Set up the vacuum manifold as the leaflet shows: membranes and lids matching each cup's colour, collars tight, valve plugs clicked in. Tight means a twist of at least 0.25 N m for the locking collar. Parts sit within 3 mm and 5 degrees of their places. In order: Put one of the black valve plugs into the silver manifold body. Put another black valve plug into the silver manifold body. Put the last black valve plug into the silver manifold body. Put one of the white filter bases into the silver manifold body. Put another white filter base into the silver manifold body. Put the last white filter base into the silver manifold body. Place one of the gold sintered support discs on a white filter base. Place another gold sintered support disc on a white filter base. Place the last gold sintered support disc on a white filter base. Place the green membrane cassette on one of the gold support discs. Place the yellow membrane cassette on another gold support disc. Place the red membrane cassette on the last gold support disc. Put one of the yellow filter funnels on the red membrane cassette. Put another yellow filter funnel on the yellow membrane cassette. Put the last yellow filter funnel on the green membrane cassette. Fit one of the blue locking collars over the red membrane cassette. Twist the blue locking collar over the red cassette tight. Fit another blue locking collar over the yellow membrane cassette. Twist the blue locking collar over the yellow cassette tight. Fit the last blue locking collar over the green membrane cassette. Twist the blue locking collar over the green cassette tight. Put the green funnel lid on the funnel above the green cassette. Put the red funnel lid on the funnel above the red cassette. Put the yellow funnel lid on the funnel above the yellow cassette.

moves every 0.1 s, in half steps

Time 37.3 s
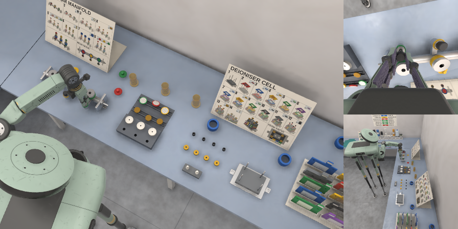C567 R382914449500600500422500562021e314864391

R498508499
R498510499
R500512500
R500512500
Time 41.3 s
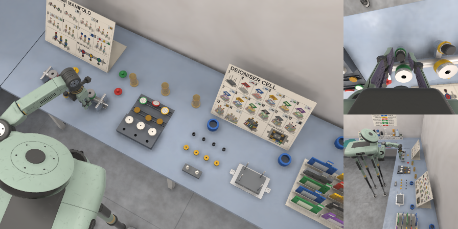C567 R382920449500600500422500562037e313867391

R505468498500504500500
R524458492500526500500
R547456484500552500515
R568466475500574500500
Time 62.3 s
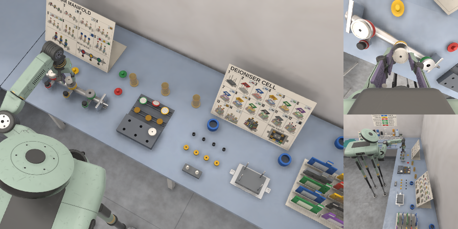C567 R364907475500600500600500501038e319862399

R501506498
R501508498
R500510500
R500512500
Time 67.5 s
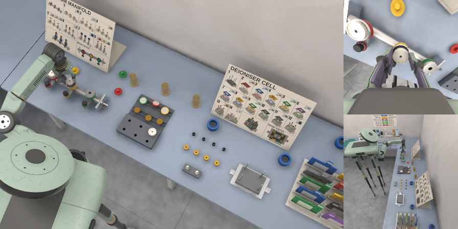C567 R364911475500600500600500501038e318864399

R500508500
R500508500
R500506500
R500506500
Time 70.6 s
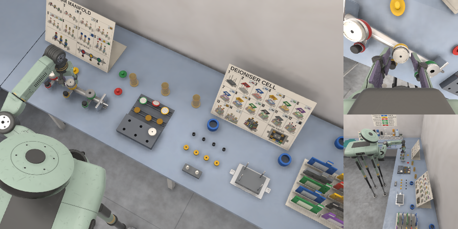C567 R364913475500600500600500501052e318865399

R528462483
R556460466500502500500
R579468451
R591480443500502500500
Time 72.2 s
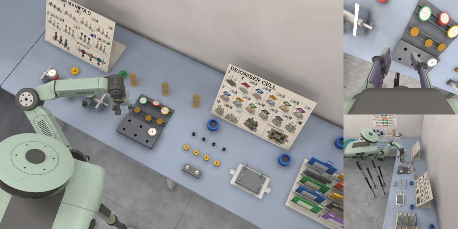C567 R436908431499600501600501494052e347852422

R596522441498504499500e591524559
R593528444e594508545
R588532444501502498500
R580536449501502498500
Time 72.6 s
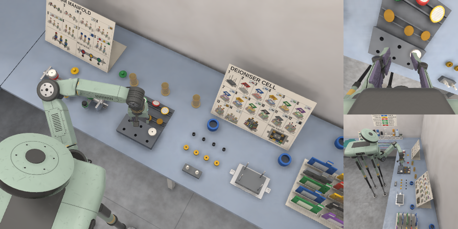C567 R456914419499600500600501492052e367854432

R564540463
R547540473
R525530486
R509522493
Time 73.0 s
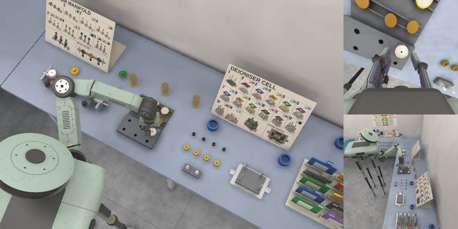C567 R467921413499600500600501491052e380856435

R503510499501502498500
hold
hold
hold
hold
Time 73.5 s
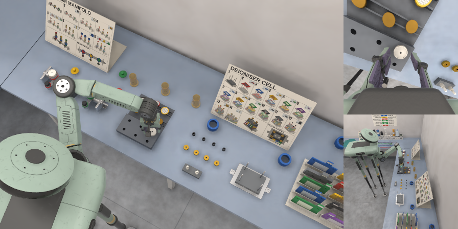C567 R467923412500600500600500490052e380856435

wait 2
R500508500
R500516500
R500522500
R500524500
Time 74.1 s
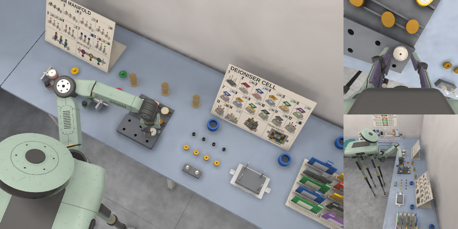C567 R467925412500600500600500490052e380857436

R498520499
R500514500
R499506502
hold
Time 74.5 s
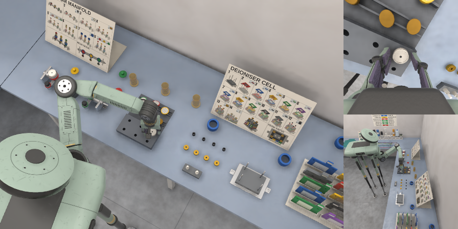C567 R467929412500600500600500490052e380859436

R500500500500500500482
hold
hold
hold
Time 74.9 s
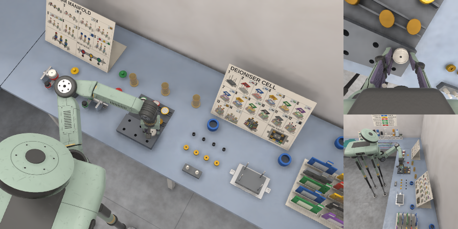C567 R467929412500600500600500490039e380859436

hold
hold
R500498500500500500494
hold
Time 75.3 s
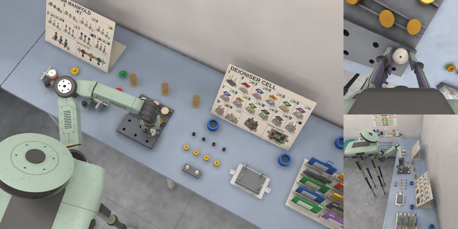C567 R467929412500600500600500490038e380859436

hold
hold
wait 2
R500488500
R497470501
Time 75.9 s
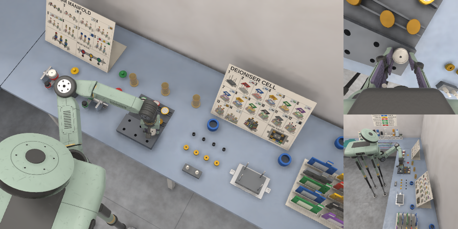C567 R467927412500600500600500490038e380858436

R488446508
R475428516
R449430532
R426440546
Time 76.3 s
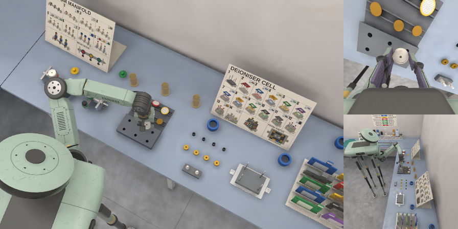C567 R459913417500600501600500490038e372854433

R412454556
R409464557
R407470558
R408476559
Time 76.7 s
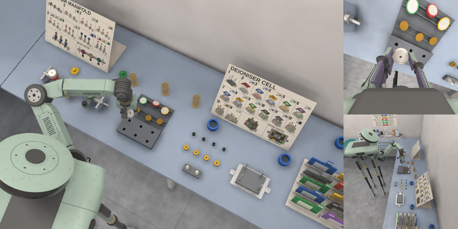C567 R440905429501600500600499490038e352856426

R405480562
R406484560
R406488560
R403492561e440498449
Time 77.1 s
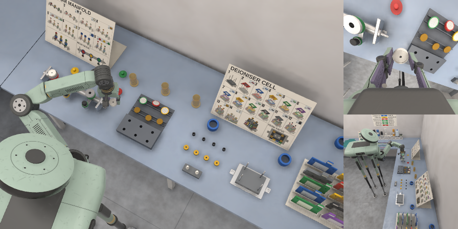C567 R419902442501600500600499490038e336861418

R403496561e447480443
R403498561e453492450
R411504558
R414510555
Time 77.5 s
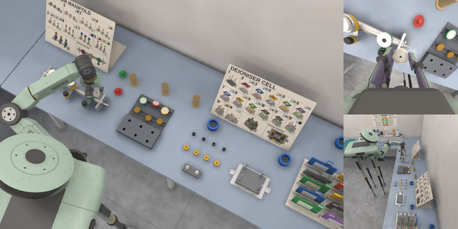C567 R399902455500600500600500490038e326860407

R430516543e477508476
R448520534e484486475
R470520521e492484482
R486518509e497496492
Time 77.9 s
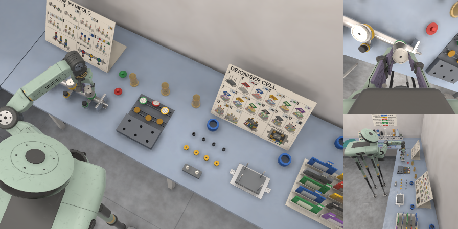C567 R390906461500600500600500490038e322860403

hold
hold
hold
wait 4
R500502500
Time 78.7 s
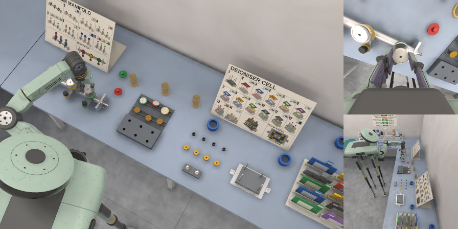C567 R389907461500600500600500490038e322860402

R500506500
R500510500
R500510500
R500510500
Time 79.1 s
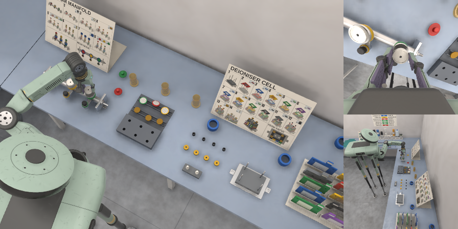C567 R389909461500600500600500490038e322861402

R500512500
R500512500
R500512500
R500512500
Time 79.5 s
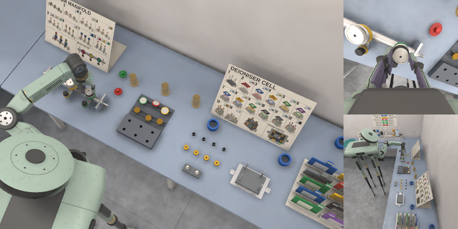C567 R389911461500600500600500490038e321862402

R500510500
R500510500
R500512500
R500512500
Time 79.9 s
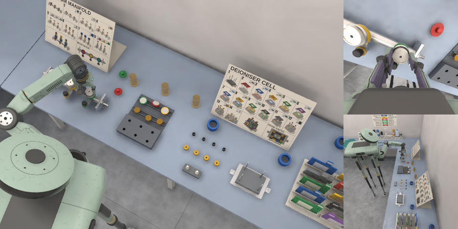C567 R389914461500600500600500490038e321863403

R500510500
R500506500
hold
hold
R500500500
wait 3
R500500500500500500514
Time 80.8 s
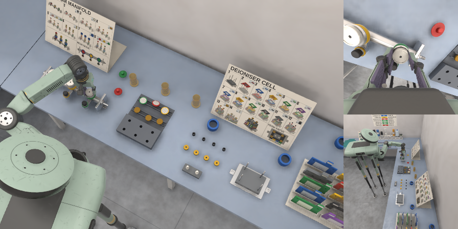C567 R389915461500600500600500490038e321864403

hold
hold
hold
hold
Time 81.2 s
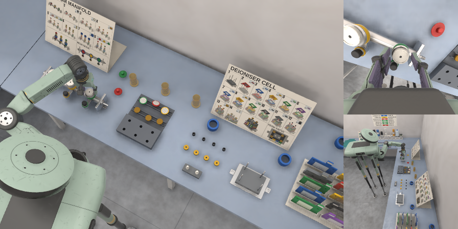C567 R389915461500600500600500490053e321864403

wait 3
R500490500
R503476499500500500492
R517454494
R539442489
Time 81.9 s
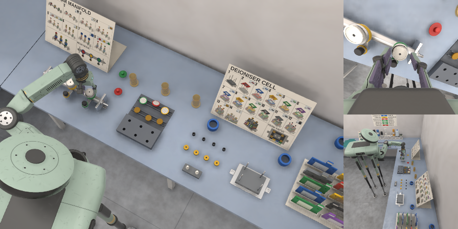C567 R391909460500600500600500490046e322861403

R567454481
R592474473498502499500
R602498469498504499500
R605514468
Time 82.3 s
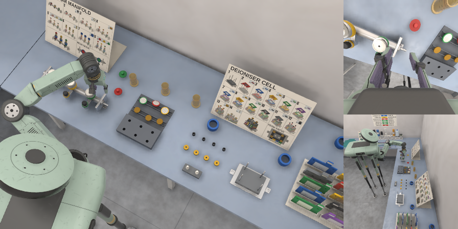C567 R408903455500600500599500489045e331856411

R600528470500502500500
R601534471e561494547
R597542471500504500500e564498546
R590548473e561506543
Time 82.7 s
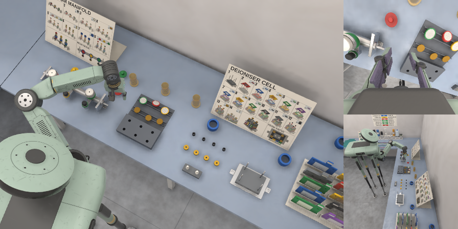C567 R429910449499600500599501487045e344854421

R583558474e559516542
R570560480501502498500e551520535
R551556485
R534550490
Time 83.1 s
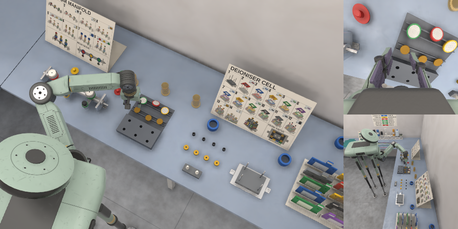C567 R445922445499600500599501486045e356858429

R515536495
R505524498
R502512501
hold
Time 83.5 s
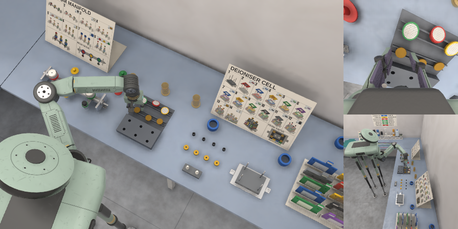C567 R447928444499600500599501486045e358861431

hold
hold
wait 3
R499508497
R499518497
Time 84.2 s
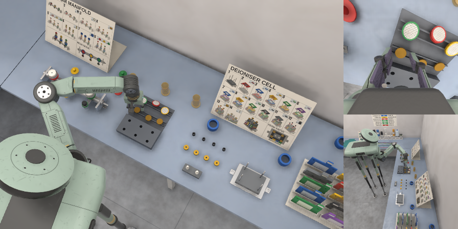C567 R447929444500600500599500486045e358861431

R500520500
R499516502
R500510500
hold
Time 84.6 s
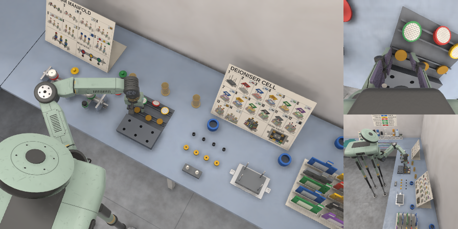C567 R447932444500600500599500486045e358863431

hold
R500498500500500500483
hold
hold
hold
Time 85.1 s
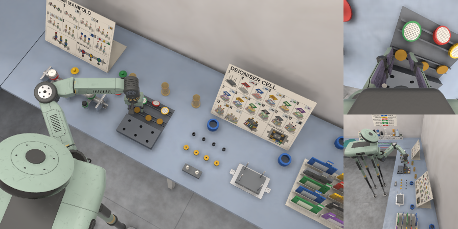C567 R447932444500600500599500486033e358863431

hold
hold
hold
R500500500500500500496
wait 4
R500488500
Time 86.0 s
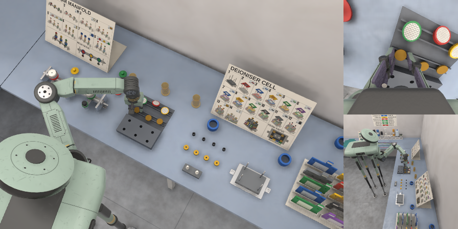C567 R447932444500600500599500486030e358863431

R499472502
R495444502
R490422505
R480408507498496499500
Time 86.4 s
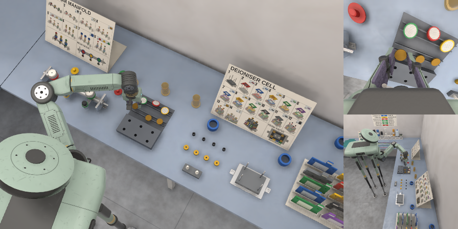C567 R445919445500600500599500486030e357858429

R469402514
R453406521500494500500
R441414524499492502500
R430426531499490502500
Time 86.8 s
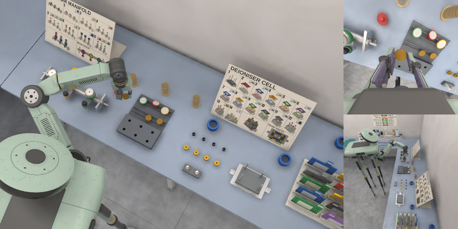C567 R435899449500600500600500491030e350851423

R420438535500488500500
R412452539500488500500e451486460
R405464540499486502500
R403476540499486502500
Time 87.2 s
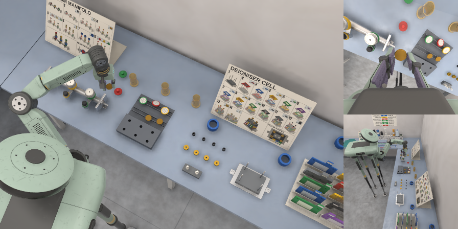C567 R415889457500600499600500501030e340848415

R400484543500486500500
R400492543502486501500
R399498544501486503500
R400506543499486502500
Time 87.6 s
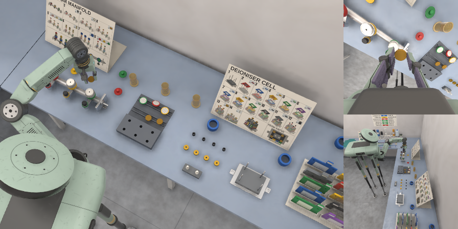C567 R394888466501600500599499511030e331851408

R402510543499486502500e472510474
R400516543502486501500
R400520543502486501500
R402526543500486500500
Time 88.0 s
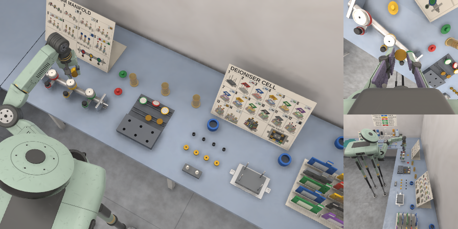C567 R373891475501600500598499521030e325854403

R402528543499486502500
R402534541501486503500
R408538539502488501500
R413542537502488501500
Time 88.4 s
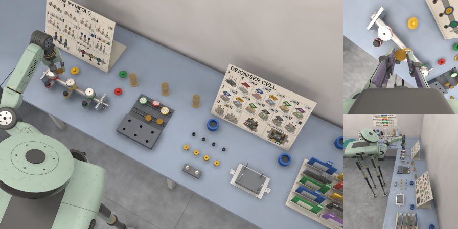C567 R352899483501600499595499531030e322859402

R420544533501488503500
R438542527501492503500
R458538520502494501500
R476530512
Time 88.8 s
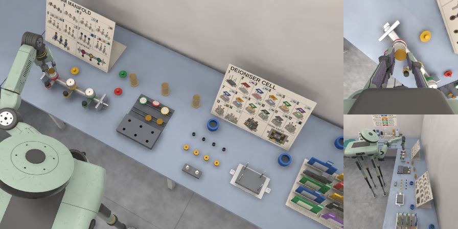C567 R340907488501600500593499536030e321864402

R489520506
R497512501
R500504500
hold
hold
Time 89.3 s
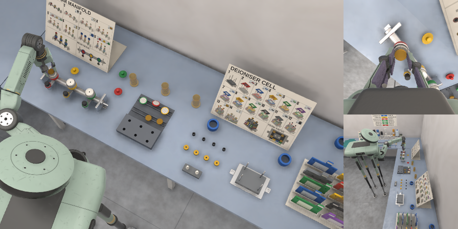C567 R339909489500600500593500536030e320866402

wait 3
R500502500
R500506500
R500508500
R500510500
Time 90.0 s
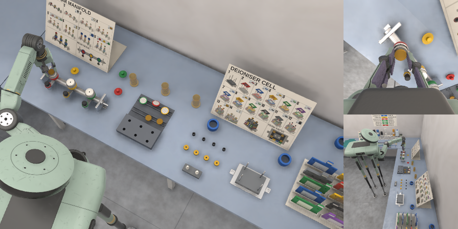C567 R339910489500600500593500536030e320866402

R500510500
R500508500
R500504500
hold
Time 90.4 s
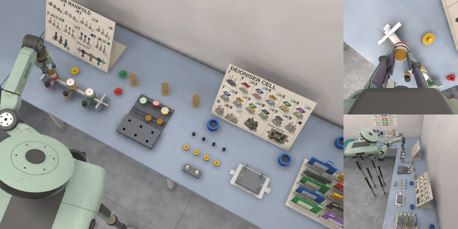C567 R339912489500600500593500536030e320867402

hold
R500502500500500500514
hold
hold
hold
